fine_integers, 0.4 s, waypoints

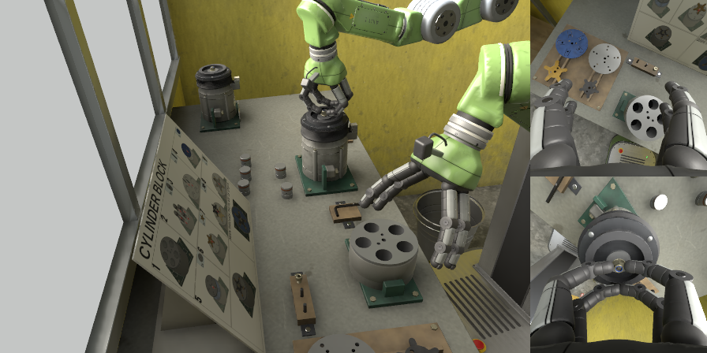R 518 -169 177, -13 -12 -98, 63 -78 1, 12, tips 18 -13 131, 18 15 131, -18 7 131, -18 -5 131. L 592 289 199, 54 9 -84, 21 -98 3, 126, tips 18 74 147, 18 -74 147, -18 -74 147, -18 74 147. Base. Camera 899 689 637, -19 -80 -57, -96 29 -8
51750,-16870,17703,28903,10241,-2551,1193,1847,-1321,13059,1842,1472,13138,-1842,692,13069,-1842,-467,13074,59165,28879,19929,-29610,-3322,-8827,12610,1842,7399,14658,1842,-7407,14654,-1842,-7407,14654,-1842,7407,14654,0,0,0

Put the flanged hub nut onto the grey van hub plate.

52862,-17530,17862,23255,19239,-2049,1996,1927,-1810,13061,1842,1906,13134,-1842,1320,13002,-1842,-1092,13005,59154,28904,19926,-29609,-3323,-8832,12610,1842,7401,14657,1842,-7408,14653,-1842,-7408,14653,-1842,7408,14653,-13,2,-1
